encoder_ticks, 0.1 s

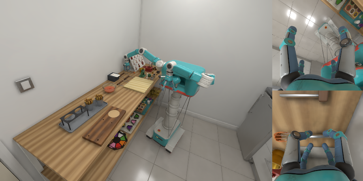R joints 56 118 -125 56 -28 62 -135, 36 -835 898, -9 1 -100, -51 -86 4, 41, tips 0 -27 123, 27 0 123, 0 27 123, -27 0 123. L joints 106 29 -66 99 -72 97 4, 354 -6 1067, 0 0 -100, 0 -100 0, 126, tips 0 73 123, 73 0 123, 0 -73 123, -73 0 123. Torso joints 405. Base. Camera 1339 401 1638, -67 -53 -53, -65 76 6
2681,3387,621,2684,1734,2757,510,41,0,-27,123,27,0,123,0,27,123,-27,0,123,3253,2374,1302,3169,1224,3148,2097,126,0,73,123,73,0,123,0,-73,123,-73,0,123,405,0,0,2048

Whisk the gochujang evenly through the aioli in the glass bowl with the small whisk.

2671,3352,566,2679,1805,2720,478,42,0,-27,123,28,0,124,0,28,124,-28,0,124,3253,2374,1302,3169,1225,3149,2097,126,0,73,123,73,0,123,0,-73,123,-73,0,123,405,0,0,2048
